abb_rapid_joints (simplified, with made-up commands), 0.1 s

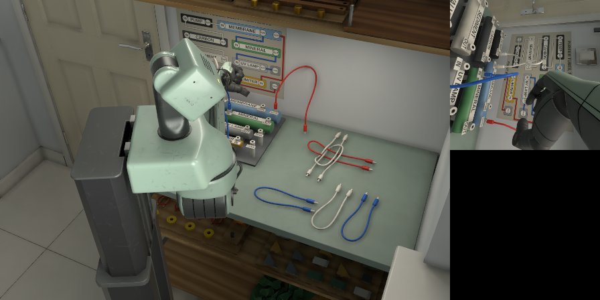R joints -88 41 97 -19 -78 -47, 205 737 254, 71 32 -63, -36 93 7, 19, tips 22 30 129, 23 83 130, 8 53 90, -13 48 80. Torso joints 565. Base. Camera 136 -785 1249, -1 76 -65, 100 -3 -4
MoveAbsJ [-88.1,40.9,97.0,-19.1,-77.6,-46.5], v10, fine, tool0;
g_MoveTo 19.3;
Set_thumb [22.2,29.7,128.7];
Set_index [23.0,83.4,130.2];
Set_middle [8.1,52.8,89.6];
Set_ring [-13.3,48.1,80.0];
Set_torso [564.6];
Set_base [0.0,0.0,0.0];

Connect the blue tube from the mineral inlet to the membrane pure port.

MoveAbsJ [-94.8,39.6,99.3,-30.6,-82.6,-40.6], v500, fine, tool0;
g_MoveTo 19.5;
Set_index [22.8,84.3,130.2];
Set_middle [8.1,52.8,89.7];
Set_ring [-13.3,48.3,79.5];
Set_base [0.1,0.0,0.0];
